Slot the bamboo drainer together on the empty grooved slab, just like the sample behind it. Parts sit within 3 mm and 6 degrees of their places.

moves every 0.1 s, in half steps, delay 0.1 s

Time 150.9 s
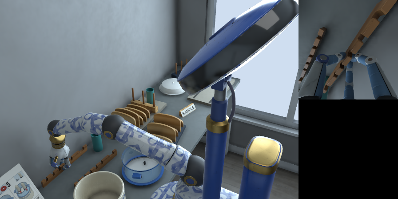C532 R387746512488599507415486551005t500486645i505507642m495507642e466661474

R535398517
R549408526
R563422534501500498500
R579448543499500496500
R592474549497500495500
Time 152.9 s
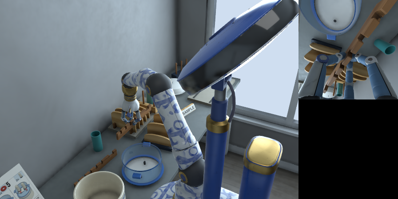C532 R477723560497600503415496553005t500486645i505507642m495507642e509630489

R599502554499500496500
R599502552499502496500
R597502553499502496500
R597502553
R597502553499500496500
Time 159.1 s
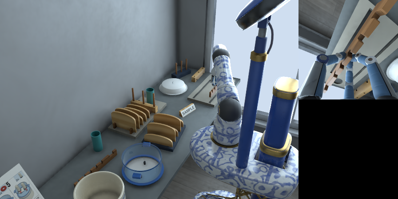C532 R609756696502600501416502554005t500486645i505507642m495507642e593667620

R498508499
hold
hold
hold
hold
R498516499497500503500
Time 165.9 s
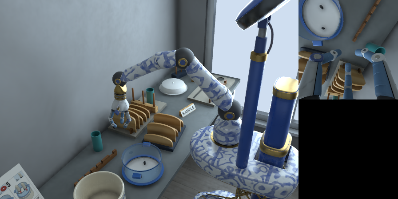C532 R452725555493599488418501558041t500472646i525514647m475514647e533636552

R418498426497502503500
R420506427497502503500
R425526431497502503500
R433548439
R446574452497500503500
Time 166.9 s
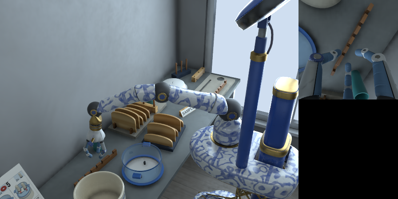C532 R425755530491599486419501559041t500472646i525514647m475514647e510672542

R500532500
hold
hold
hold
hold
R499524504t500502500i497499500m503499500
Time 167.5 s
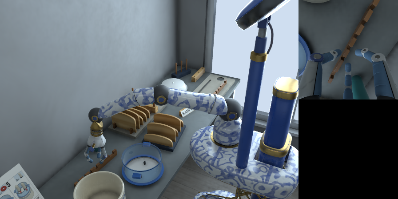C532 R425759530490598486419500559041t500472646i525514647m475514647e510674542

R498548508502500501500t500508500i493496500m508496500
R498556506t500512500i489494500m511494500
R499544502t500512500i489494500m511494500
R502526501t500504499i495497498m505497498
Rt500513493i483490489m518489489
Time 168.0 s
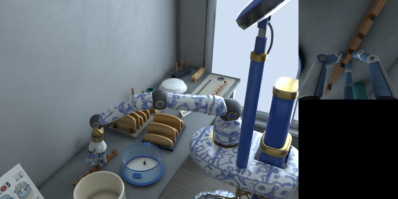C532 R425770531490599486419500558017t500483647i514509647m487509647e508680542

Rt500525485i471482477m529482476
Rt500531478i467479469m533479468
Rt500532478i472481473m528480472
R500498500t500531479
Rm528480472
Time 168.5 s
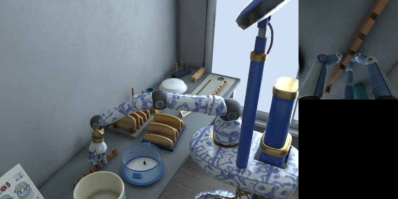C532 R425770531490599486419500559005t500485645i505507642m495507642e508680542

R500494500i473480473
R500476500
R502452501
R503424503
R505404506
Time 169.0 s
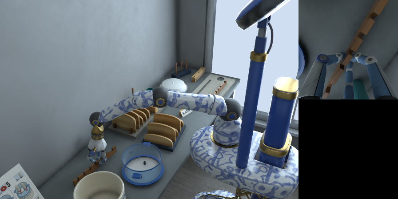C532 R425761532490599487419500559005t500485645i505507642m495507642e509674542

R508394507
R514394510
R519394519
R528398525
R539410535
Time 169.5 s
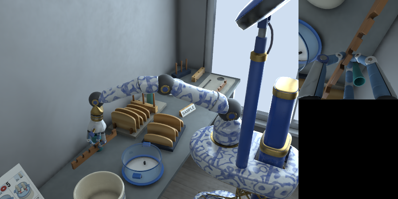C532 R430733536489599487419499559005t500485645i505507642m495507642e516657544

R551424545
R565450560499498497500
R575478569
R578498572499498497500
R580506573
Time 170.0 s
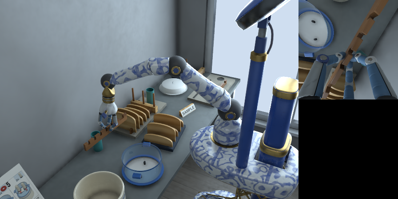C532 R447723551490598485418500558005t500485645i505507642m495507642e531639552

R580508573
R578508574501498498500
R578508574
R579510575499498497500
R580510573
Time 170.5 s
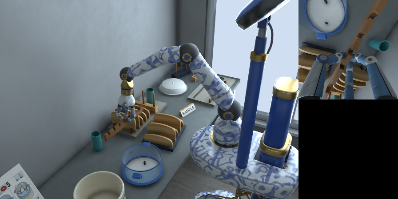C532 R468725570491598485418501557005t500485645i505507642m495507642e545629559

R580510573
R580508573501498498500
R578508574
R578508574499498497500
R578508572
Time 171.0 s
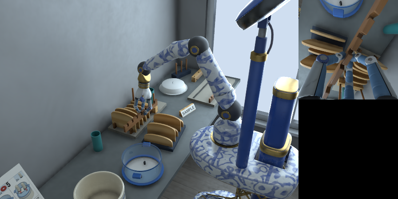C532 R489728590491598484417502556005t500485645i505507642m495507642e555625565

R578510572
R574508567
R561506554501498498500
R543504538
R523502522
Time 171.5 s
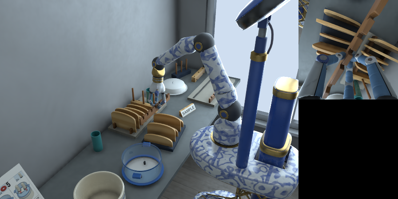C532 R506730605492598483416503555005t500485645i505507642m495507642e561624570

hold
hold
R500500500
hold
B500496500
B500490500
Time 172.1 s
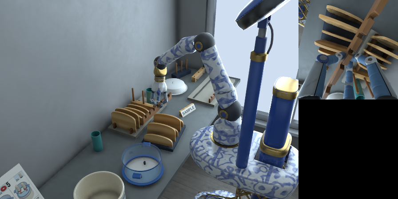C532 R507730606492598483416503555005t500485645i505507642m495507642e562624570

B500483500
B500476500
B500468500
B500462500
B500457500
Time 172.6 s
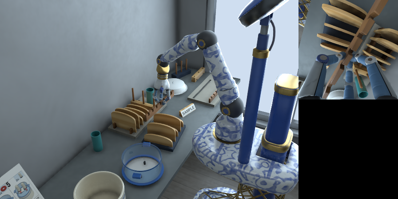C532 R513730616493598483416503555005t500485645i505507642m495507642e569624582

B499452500
B499448500
B500444500
B500441500
B500440499
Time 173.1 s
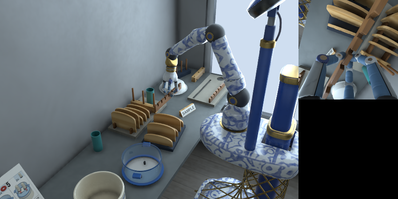C532 R527730640492598483416503555005t500485645i505507642m495507642e583624606

B499439499
B499439500
B500440500
B500441500
B500445500
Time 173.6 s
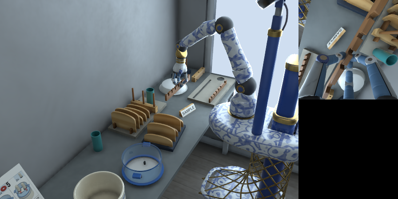C532 R543730667492598483416503555005t500485645i505507642m495507642e599624634

B499448500
B499453500
B500457500
B500464500
B500470500
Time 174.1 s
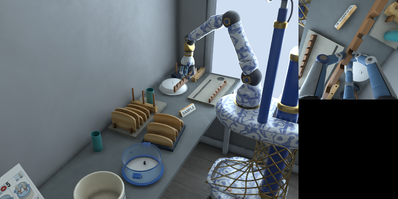C532 R557730689492598483416503555005t500485645i505507642m495507642e612624655

B500476500
B500483500
B500490500
hold
hold
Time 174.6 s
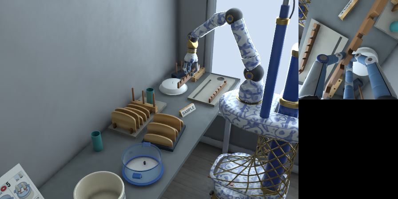C532 R562730698492598483416503555005t500485645i505507642m495507642e616624661

hold
hold
R515512513
R532528527
R550544543
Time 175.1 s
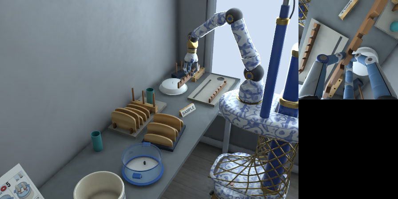C532 R563732699492598483416503555005t500485645i505507642m495507642e616624663

R559554552499498502500
R566562556
R568564559
R566564558
R561562554499500502500
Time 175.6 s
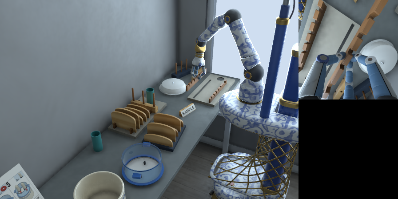C532 R579747713492598482416502554005t500485645i505507642m495507642e617631676

R548552542
R533540527502500501500
R515522513
R505508504
hold
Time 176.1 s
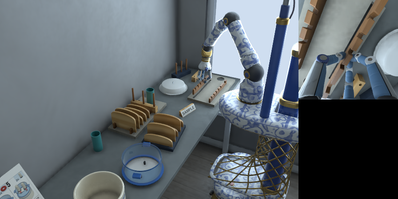C532 R589758721491598482416502554005t500485645i505507642m495507642e618636684

hold
R498518499497500501500
R498536499
R500534500497500501500
R500518500
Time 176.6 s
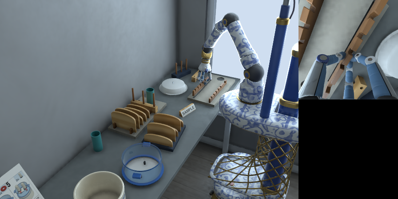C532 R588763721490598481416502554005t500485645i505507642m495507642e618639687

R502510501
R501510503
R500510500503500499500
R499510497505500497500
R499506497
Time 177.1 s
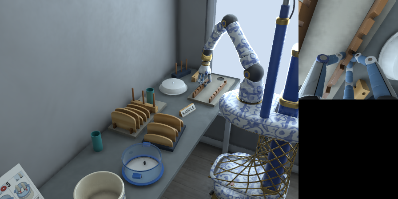C532 R589766721491598482416502554005t500485645i505507642m495507642e617640688

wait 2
R500502500t500516491i485489488m516489488
Rt500501500i499500500m501500500
Rt500499500i501500500m499500500
Rt500499500i501501500m499500500
Rt500499499i501500499m499500499
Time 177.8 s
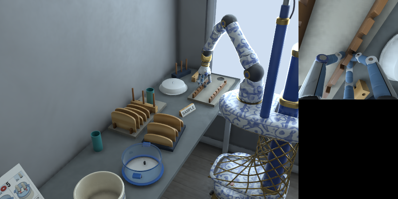C532 R589767721491598483416502554010t500483646i507509643m493508643e616640688

Rt500498500i502501500m498501500
Rt500497500i502501500m498501500
hold
R502486501t500500499
R500472500t500499500i506501502m494501502
R500468500t500499501i508501503m492501503
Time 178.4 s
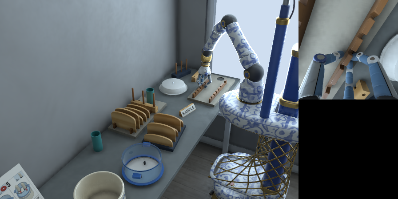C532 R589765721491598483416502554015t500480645i509510643m491510643e617639687

R500472500t500498501i507501503
R500484500i505501502m495501501
R500494500m497501501
Rt500499501i503501501m497501501
hold
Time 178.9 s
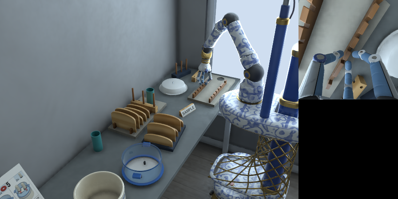C532 R589761721491598483416502554027t500478646i518511646m482511646e618637685

R499496502t500497500i504502500m496502500
R499480510t500492500i508504500m492504500
R499462523t500486500i512507500m488507500
R498462554503500497500t500484500i514508500m486508500
R493474584508498496500
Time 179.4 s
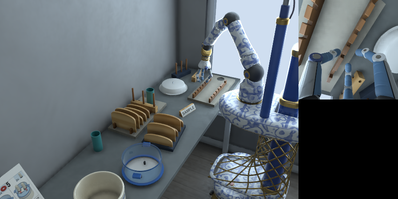C532 R588755727492598484416502554054t500464647i530518646m470517647e618636684

R491490602510498495500i506503500
R492504606513498493500
R492512606513500493500
R492516606512500495500
R493514605512500495500
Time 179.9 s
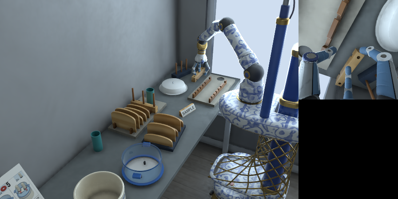C532 R586755755497600493415502553067t500458647i536520646m464521647e614650695

R493514598512498495500
R494512582509498497500
R496510560507500498500
R499506531
R499502510
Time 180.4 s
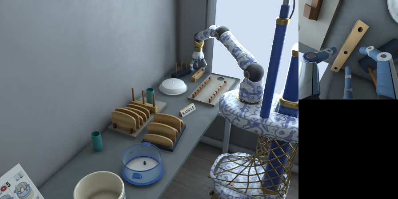C532 R585758773501600498415501552067t500458647i536520646m464521647e611665703

hold
R498500499502500501500
hold
hold
R499520502t500503500i498499500m502499500
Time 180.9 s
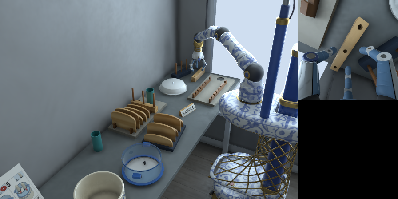C532 R585758773500600499415501553067t500458647i536520646m464521647e611664703

R501542503t500508500i493496500m507496500
R501550503t500512500i490494500m510494500
R500542500t500512500i490494500m510494500
R500524500t500512500i490494500m510494500
Rt500501500i499500500m501499500
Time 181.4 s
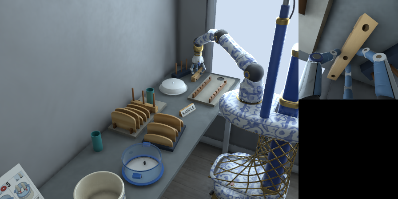C532 R585768774501600499415501552041t500472647i525515647m475515647e611670705

R500500500t500504497i495496497m505496497
Rt500510495i489492494m511492494
Rt500513494i486490493m514490493
Rt500513495i490491495m510491495
Rt500515495i490491495m511491495
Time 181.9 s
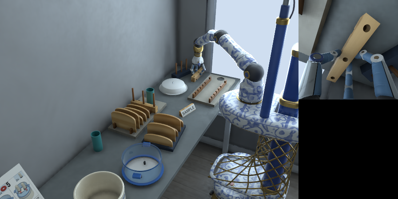C532 R585768774500600499415501552031t500472646i516513643m483513643e611670705

R500494500
R501474498m508492496
R504452493t500516494i494492497m505491497
R515430479
R523420465501496498500i496491497m503491497
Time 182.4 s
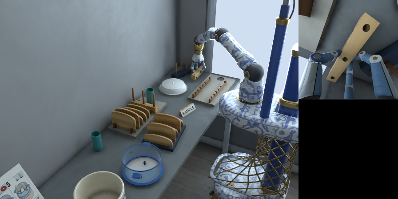C532 R586759772500600500415500553027t500472646i514513643m487513643e612663703

R524436462501488498500
R521464467500476500500t500515495i494492496m506492496
R516482476498468499500
R512488481501466498500
R512490481501464498500
